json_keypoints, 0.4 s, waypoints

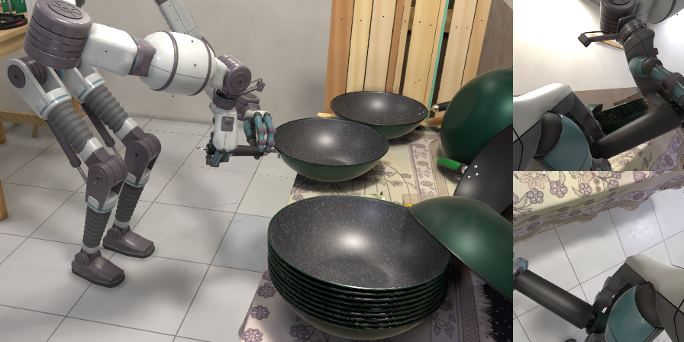R 561 -160 676, -59 39 -71, 40 -62 -67, 28, tips 21 31 153, 30 79 155, 6 79 154. L 656 -55 652, 42 -67 -61, -58 32 -75, 23, tips 21 -37 153, 29 -80 154, 6 -80 154. Base. Camera 1251 -1411 1347, -36 81 -46, 91 42 2
{"right": {"points": [631.7, -207.3, 760.9, 551.8, -145.5, 691.9, 571.0, -175.0, 659.7], "thumb": [21.1, 31.0, 153.3], "index": [29.9, 78.8, 154.8], "middle": [5.7, 79.5, 153.8]}, "left": {"points": [605.8, 25.6, 724.9, 643.5, -48.2, 635.6, 668.2, -62.0, 667.6], "thumb": [21.3, -37.0, 152.9], "index": [28.9, -79.9, 154.4], "middle": [6.3, -80.5, 154.1]}, "base": [0.0, 0.0, 0.000]}

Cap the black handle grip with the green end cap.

{"right": {"points": [631.2, -208.0, 761.0, 554.7, -149.8, 687.3, 568.1, -170.8, 664.5], "thumb": [22.6, 49.1, 149.3], "index": [29.9, 66.7, 151.4], "middle": [5.2, 74.2, 151.9]}, "left": {"points": [605.7, 26.2, 725.2, 647.6, -50.0, 641.4, 663.8, -59.1, 662.4], "thumb": [24.3, -57.1, 147.8], "index": [28.9, -65.2, 149.7], "middle": [6.1, -75.4, 152.2]}, "base": [0.9, -0.5, 0.001]}
